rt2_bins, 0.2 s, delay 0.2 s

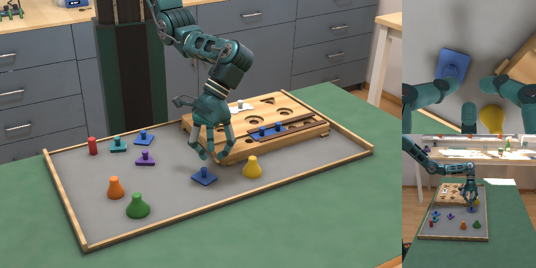R 575 57 78, 0 1 -100, -25 97 1, 28, tips 0 -23 152, 19 11 152, -19 11 152. Base. Camera 1495 -284 699, -82 28 -50, 33 94 -2

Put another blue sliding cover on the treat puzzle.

0 129 125 125 128 129 126 206 128 128 128 128 128 128 128 128 128 128 128 128
